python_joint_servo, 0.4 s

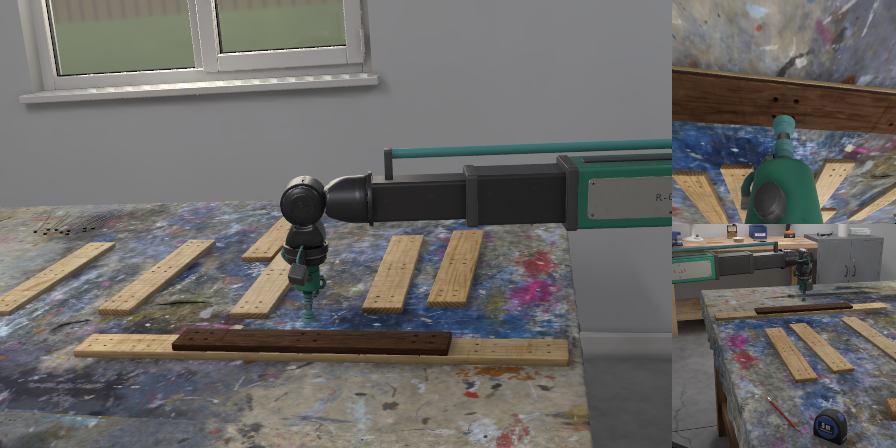R joints 37 92 123 123 0 -89 79, 640 -437 56, 4 -3 -100, 90 -43 5, 40. Torso joints 588. Camera 1311 743 577, -51 -82 -26, -83 55 -8
arm.servo_j([0.637, 1.600, 0.123, 0.123, -0.001, -1.551, 1.375])
arm.gripper.move(0.040)
torso.move(0.588)

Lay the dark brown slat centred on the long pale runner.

arm.servo_j([0.640, 1.673, 0.096, 0.096, 0.011, -1.348, 1.371])
